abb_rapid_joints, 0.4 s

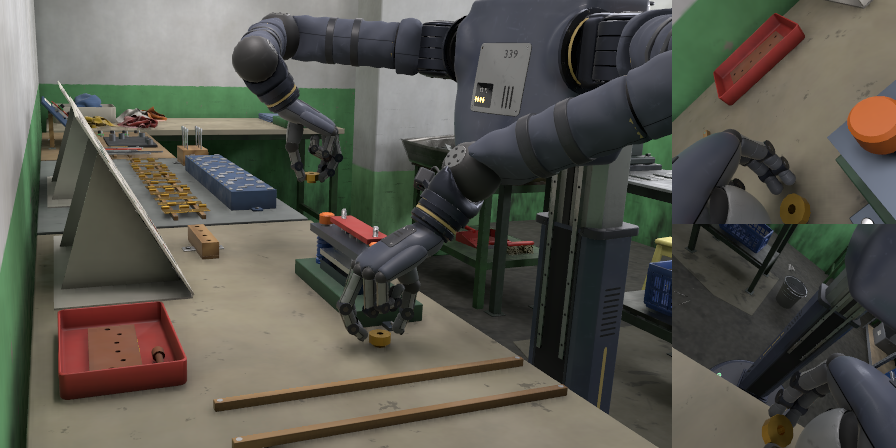R joints 95 42 -101 106 126 -97 -108, 374 -174 153, -3 -5 -100, -99 13 2, 19, tips 14 29 124, 24 63 126, 6 63 125, -10 43 56, -22 42 51. L joints 91 61 -123 125 30 -50 79, 466 222 26, -1 0 -100, -98 20 1, 36, tips 15 -23 124, 24 -74 125, 7 -73 125, -10 -40 66, -21 -39 59. Torso joints 721. Base. Camera 917 945 352, -46 -86 -23, -89 46 3
T_ROB_R: MoveAbsJ [94.6,41.7,-100.6,105.6,126.4,-97.1,-108.2], vmax, fine, tool0;
T_ROB_R: g_MoveTo 19.2;
T_ROB_R: Set_thumb [14.5,28.9,124.3];
T_ROB_R: Set_index [23.5,63.2,125.7];
T_ROB_R: Set_middle [5.9,63.0,125.2];
T_ROB_R: Set_ring [-10.0,43.3,55.6];
T_ROB_R: Set_little [-21.8,41.6,51.1];
T_ROB_L: MoveAbsJ [91.0,61.0,-122.5,124.5,30.4,-49.7,79.5], vmax, fine, tool0;
T_ROB_L: g_MoveTo 35.7;
T_ROB_L: Set_thumb [15.3,-22.7,123.6];
T_ROB_L: Set_index [23.8,-73.6,125.0];
T_ROB_L: Set_middle [6.6,-73.3,125.2];
T_ROB_L: Set_ring [-9.9,-40.1,65.9];
T_ROB_L: Set_little [-21.3,-39.0,59.5];
Set_torso [720.7];
Set_base [0.0,0.0,0.0];

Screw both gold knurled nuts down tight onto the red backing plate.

T_ROB_R: g_MoveTo 4.3;
T_ROB_R: Set_thumb [16.5,45.9,119.4];
T_ROB_R: Set_index [21.8,51.7,121.9];
T_ROB_R: Set_middle [6.6,58.0,123.2];
T_ROB_R: Set_ring [-10.4,42.9,55.7];
T_ROB_R: Set_little [-21.1,40.7,51.8];
T_ROB_L: MoveAbsJ [89.4,60.7,-122.4,123.7,28.6,-49.2,80.3], vmax, fine, tool0;
T_ROB_L: g_MoveTo 40.0;
T_ROB_L: Set_thumb [15.5,-19.3,124.1];
T_ROB_L: Set_index [23.7,-74.8,125.2];
T_ROB_L: Set_middle [6.6,-74.2,125.7];
T_ROB_L: Set_ring [-10.1,-40.2,66.1];
T_ROB_L: Set_little [-21.3,-38.9,59.7];
Set_base [0.1,0.0,0.0];
